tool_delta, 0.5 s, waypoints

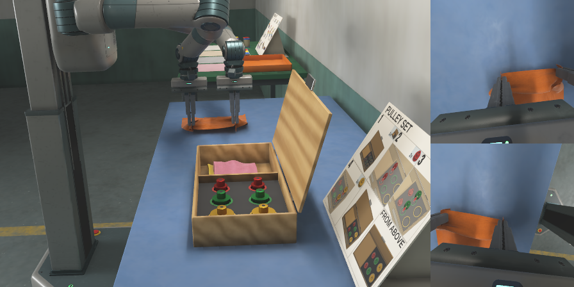R -111 531 1758, 0 100 0, -100 0 -2, 2. L 53 531 1764, -1 100 0, -100 -1 -2, 2. Base. Camera 1379, -1 33 94, 100 4 0

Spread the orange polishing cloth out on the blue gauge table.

R548501525500500500498 L549500525500500500498 B500500500
